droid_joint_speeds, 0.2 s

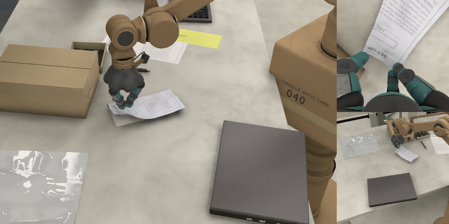R joints 24 66 118 2 90 -97, 696 -295 75, 0 3 -100, 30 95 3, 36, tips 0 -63 119, 10 6 120, -10 6 120. Torso joints 224. Camera 1387 549 910, -56 -54 -62, -72 69 4

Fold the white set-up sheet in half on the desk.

[-0.04, 0.38, 0.04, 0.00, 0.00, 0.04, 0.73, 0.000, 0.000, 0.000, 0.000, 0.000, 0.000, 0.000, 0.000, 0.000, 0.000]
